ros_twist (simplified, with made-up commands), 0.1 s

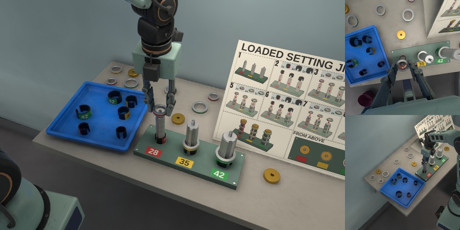R 390 -196 161, 8 -1 -100, -7 -100 1, 38. Base. Camera -133 -333 653, 70 14 -70, 22 -98 2

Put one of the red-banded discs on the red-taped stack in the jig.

twist: {linear: {x: 0.000, y: -0.001, z: -0.020}, angular: {x: 0.00, y: 0.00, z: 0.00}}
gripper: {position: 0.029}
cmd_vel: {linear: {x: 0.000, y: 0.000}, angular: {z: 0.00}}
